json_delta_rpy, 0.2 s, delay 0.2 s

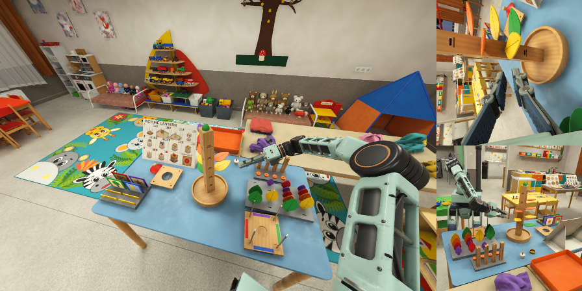R 487 339 242, -50 74 -45, 61 -7 -79, 14. Base. Camera -7 180 793, 65 40 -64, 52 -85 0

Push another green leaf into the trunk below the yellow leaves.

{"arm": {"position": {"x": 0.3, "y": -19.5, "z": -10.6}, "rotation": {"roll": -0.9, "pitch": -7.8, "yaw": 3.5}}}
